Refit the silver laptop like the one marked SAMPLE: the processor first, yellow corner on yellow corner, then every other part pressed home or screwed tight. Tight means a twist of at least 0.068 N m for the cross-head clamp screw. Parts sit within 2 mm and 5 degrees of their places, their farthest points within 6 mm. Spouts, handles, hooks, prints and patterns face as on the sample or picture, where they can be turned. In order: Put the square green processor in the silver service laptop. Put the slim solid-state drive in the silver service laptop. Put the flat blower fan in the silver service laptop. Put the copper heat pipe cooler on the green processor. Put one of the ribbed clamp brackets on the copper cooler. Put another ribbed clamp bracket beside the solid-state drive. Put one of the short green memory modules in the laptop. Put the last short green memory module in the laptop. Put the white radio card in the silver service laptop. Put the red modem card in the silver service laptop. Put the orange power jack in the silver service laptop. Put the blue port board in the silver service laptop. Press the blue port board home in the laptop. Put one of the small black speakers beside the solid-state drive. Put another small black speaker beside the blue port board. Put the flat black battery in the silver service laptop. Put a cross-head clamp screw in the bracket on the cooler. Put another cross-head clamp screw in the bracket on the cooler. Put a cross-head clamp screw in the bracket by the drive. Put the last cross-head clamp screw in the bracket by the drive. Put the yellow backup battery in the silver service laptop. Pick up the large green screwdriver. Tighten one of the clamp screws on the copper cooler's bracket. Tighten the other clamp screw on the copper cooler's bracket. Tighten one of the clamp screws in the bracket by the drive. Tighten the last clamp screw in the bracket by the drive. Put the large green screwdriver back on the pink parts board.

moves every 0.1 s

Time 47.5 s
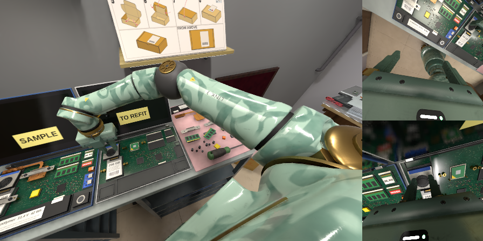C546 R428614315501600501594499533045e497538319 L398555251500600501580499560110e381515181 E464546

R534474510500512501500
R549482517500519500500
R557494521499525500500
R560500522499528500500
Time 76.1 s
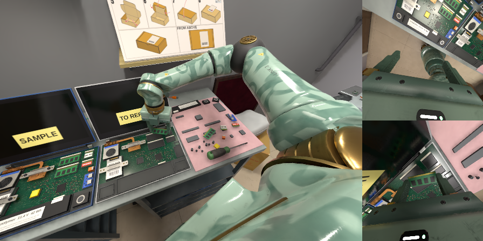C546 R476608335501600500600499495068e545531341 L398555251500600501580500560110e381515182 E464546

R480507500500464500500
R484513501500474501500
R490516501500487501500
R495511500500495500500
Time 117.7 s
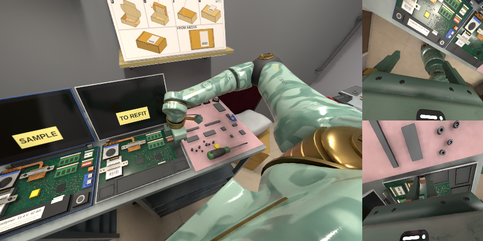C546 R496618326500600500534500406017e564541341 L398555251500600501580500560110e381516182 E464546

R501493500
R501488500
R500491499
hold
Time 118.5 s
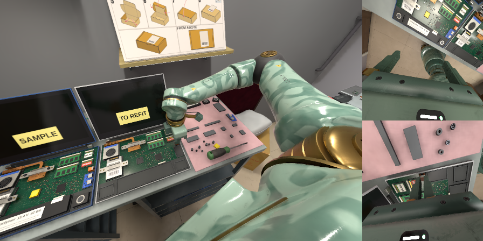C546 R496614326500600501534501406008e564540341 L398555251500600501580500560110e381516182 E464546

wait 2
R501501499
R501502499
R501503499
R500503499
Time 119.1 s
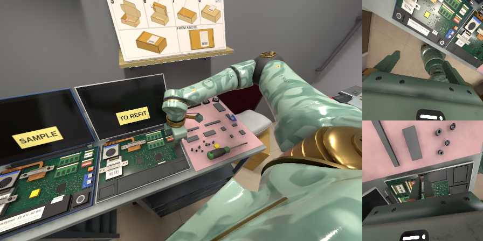C546 R496616326500600501534501406008e564540341 L398555251500600501580500560110e381516182 E464546

R500505500
R500506500
R500509500
R500512500
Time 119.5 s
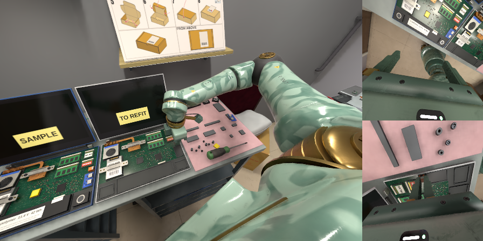C546 R496616326500600501534501406008e563541342 L398555251500600501580499560110e380516182 E464546

hold
hold
R500501500
R503490502499502500529
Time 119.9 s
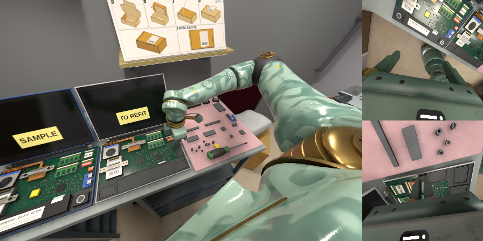C546 R496616326500600501534500406008e564540341 L398555251500600501580499560110e381516182 E464546

R517479509499511500500
R535475517500522500500
R548484525500532500500
R554495530500540500500
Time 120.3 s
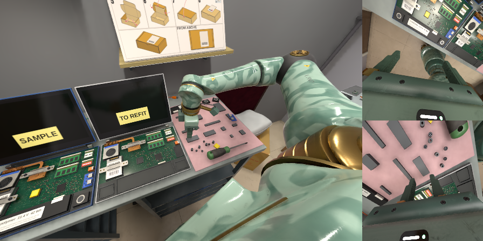C546 R512608335500600500496500400037e580538337 L398555251500600501580499560110e380516182 E464546

R556500531500542500500
R557500531500542499500
R558500531500543499500
R557500531500542499500
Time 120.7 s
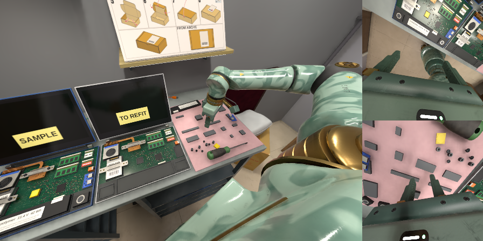C546 R537608348500600500436500423037e601541324 L398555251500600501580499560110e380516182 E464546

R558500532500543499500
R557500531500542499500
R556501530500537499500
R553502529500532499500
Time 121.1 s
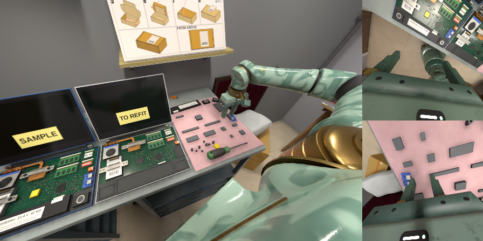C546 R562608362500600499404500471037e612542313 L398555251500600501580499560110e380516182 E464546

R539507522501520499500
R523511513501509499500
R511508506
R503502502
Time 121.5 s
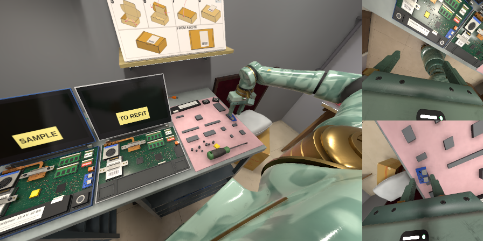C546 R571611367501600499401501485037e614542311 L398555251500600501580499560110e380516182 E464546

hold
hold
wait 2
R499500500
hold
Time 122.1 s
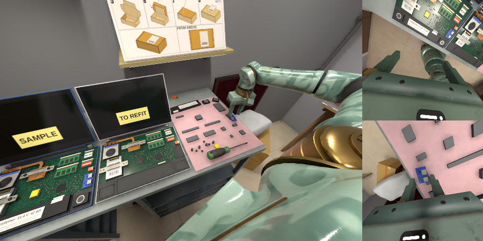C546 R570611367501600499401501484037e614542311 L398555251500600501580500560110e380516182 E464546

R500500500
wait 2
R501506499
R501512499
R501513500500501501500
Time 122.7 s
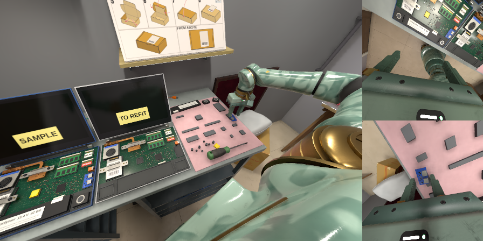C546 R571614367501600499401501484037e613542312 L398555251500600501580500560110e380516182 E464546

R500512500
R500507499
hold
hold
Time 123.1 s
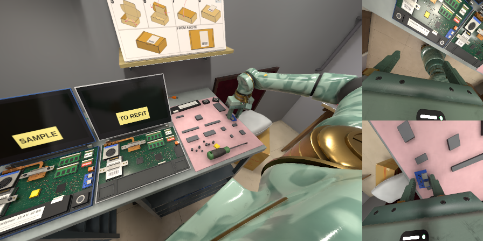C546 R571618367500600499401500485037e613543312 L398555251500600501580500560110e381516182 E464546

hold
R500499500500500500479
hold
hold
R500500500
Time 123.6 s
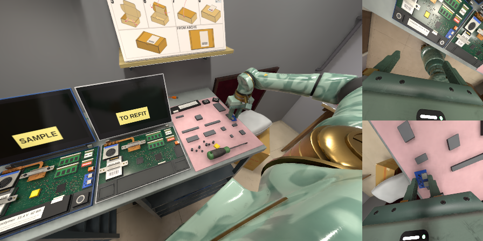C546 R571617367500600499401500485027e613543312 L398555251500600501580500560110e380516182 E464546

R500495500500499500500
R500485499500497500500
R493478495500489500500
R481478486500476500500
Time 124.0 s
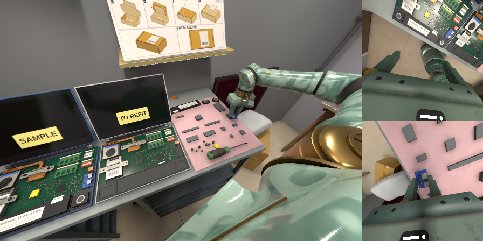C546 R569612366500600500403500477027e614542311 L398555251500600501580500560110e380516182 E464546

R473484480500467500500
R471493479500463500500
R471498480500460500500
R472500480500460500500
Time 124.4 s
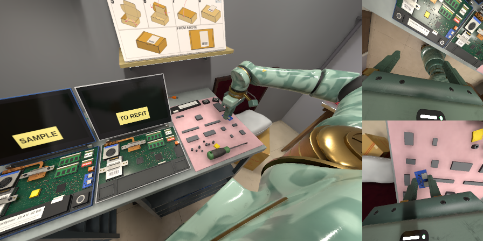C546 R557608358501600500429501430027e613542312 L398555251500600501580500560110e380516182 E464546

R471500480500460500500
R471499480500461501500
R471500480499461501500
R472500480500461500500e487498515
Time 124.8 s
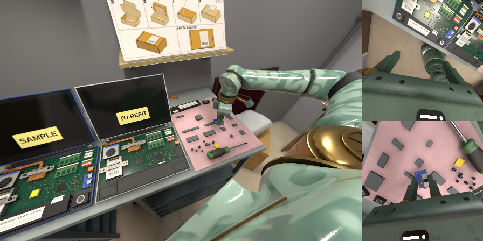C546 R544608349500600500482500402027e608542317 L398555251500600501580500560110e380516182 E464546

R472499480500460500500e487496516
R472499480500460500500e484496516
R472500480500461500500
R472500480499461500500
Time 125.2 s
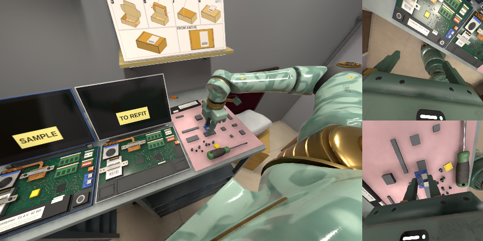C546 R532608340501600501542500409027e601541324 L398555251500600501580500560110e381516182 E464546

R472500480499461500500
R471499480500460501500
R471499480500460501500
R472500480499461500500
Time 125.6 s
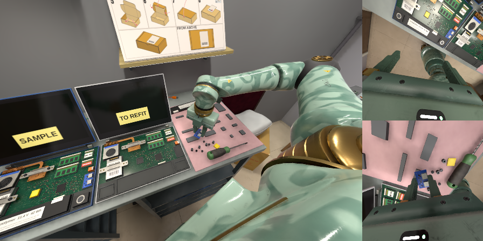C546 R519608331500600500586500450027e590539332 L398555251500600501580500560110e380516182 E464546

R472500480499461500500e468492516
R472499480500460500500
R470502478500462500500
R467507477500464501500
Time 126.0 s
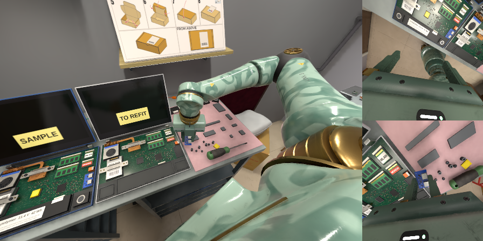C546 R506609322501600500600499507027e574537339 L398555251500600501580500560110e380516182 E464546

R472513480500472501500
R483518488500485500500
R494515495499495500500
R499507499
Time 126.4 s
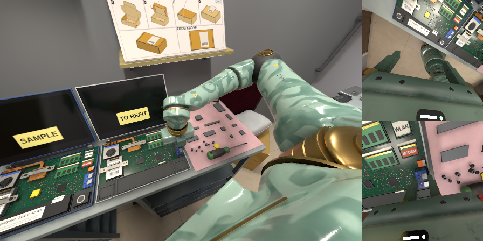C546 R498615316501600500594499534027e562539341 L398555251500600501580500560110e380516182 E464546

R500501500500500501500
hold
hold
R501502500
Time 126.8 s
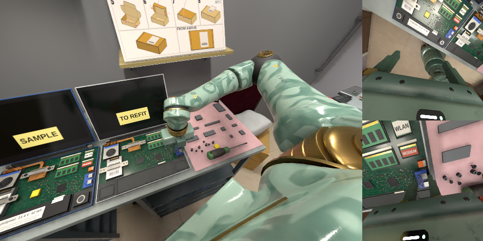C546 R498616316500600500594500534027e562540341 L398555251500600501580499560110e380516182 E464546

R501504500501500500500
R501505500
R500504500
R500502500
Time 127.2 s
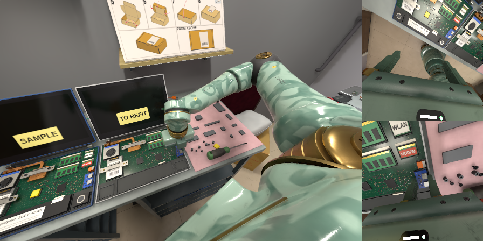C546 R498618316500600500594499535027e562541341 L398555251500600501580499560110e380516182 E464546

R500500500
hold
hold
R500500500500500500510
R500500500500500500505
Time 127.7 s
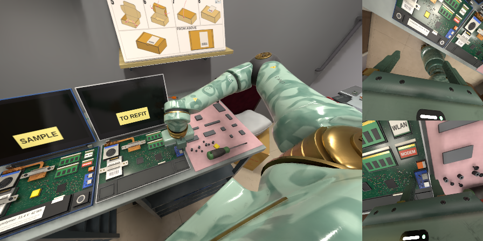C546 R498618316500600500594499535037e562541341 L398555251500600501580500560110e380516182 E464546

hold
hold
R501496500
R501490500
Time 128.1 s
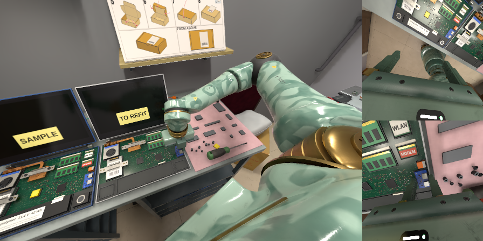C546 R498617317501600500594499534032e562541341 L398555251500600501580500560110e380516182 E464546

R500490500
R500495499
hold
hold
R500499500500500500468
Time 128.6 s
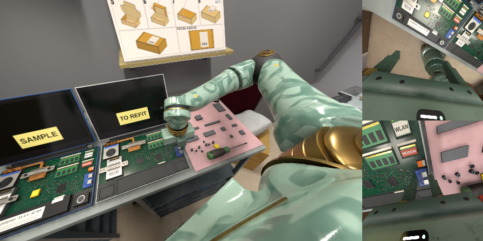C546 R498615316500600500594499534032e563539341 L398555251500600501580500560110e380516182 E464546

hold
hold
hold
hold
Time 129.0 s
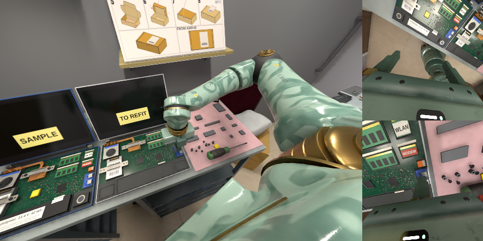C546 R498615317500600500594499534000e562539341 L398555251500600501580500560110e380516182 E464546

R500501499
R500503499
R500503500
R501503500
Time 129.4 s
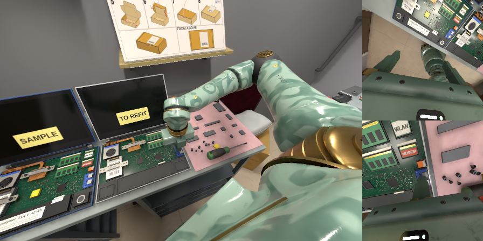C546 R498616316501600500594499534000e562540341 L398555251500600501580500560110e380516182 E464546

R501505500
R501507499
R500511500
R501513500
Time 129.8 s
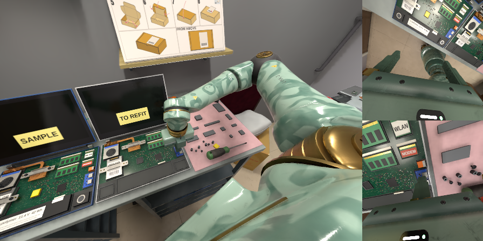C546 R498617317500600501594499534000e562540342 L398555251500600501580499560110e380516182 E464546

R501513500
R501513500
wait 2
R501503500
R502492502499501501537
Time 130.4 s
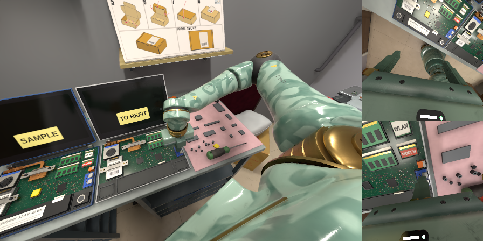C546 R498616317501600501594499535000e562540342 L398555251500600501580499560110e380516182 E464546

R511480513500507501500
R522475525501514502500
R530483537501523503500
R535493546500530504500
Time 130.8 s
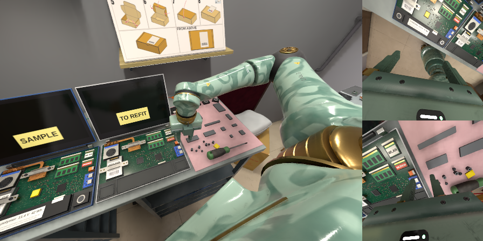C546 R506608327498600501599502514037e577537338 L398555251500600501580499560110e380516182 E464546

R537499549500534504500
R538499549499536504500
R538498548499536504500
R538499549499536505500
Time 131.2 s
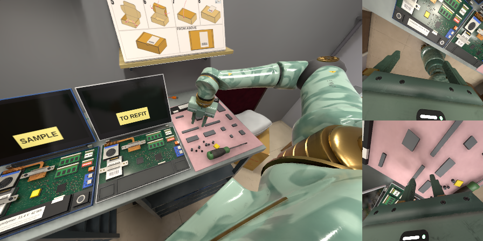C546 R523608349492600502592508462037e595540328 L398555251500600501580499560110e380516182 E464546

R538499549498536505500
R539499550498537505500
R538499549497536505500
R538499550496536505500
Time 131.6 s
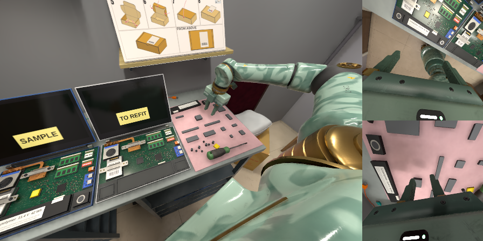C546 R540608370486599504557511419037e603541323 L398555251500600501580499560110e380516182 E464546

R537500550496536505500
R537500549496536506500
R537500549495535506500e488498510
R534502549494534505500
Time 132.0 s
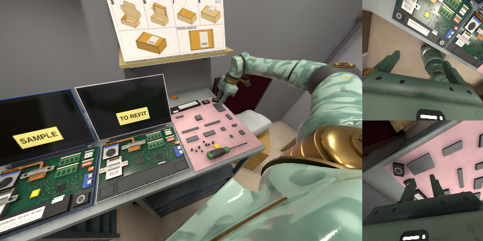C546 R556608392480598505505506400037e600541325 L398555251500600501580499560110e380516182 E464546

R516507546496528504500
R498513538497522504500
R484514524498513502500
R479512510500505500500
